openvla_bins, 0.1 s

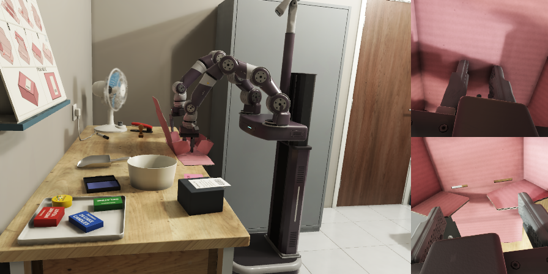R -133 -48 1788, 4 97 23, -96 10 -26, 94. L -90 65 1659, -7 96 27, 97 1 22, 29. Base. Camera 1281, 6 -98 -20

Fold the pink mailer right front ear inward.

131 129 129 130 128 127 255 128 128 128 128 128 128 79 128 128 128
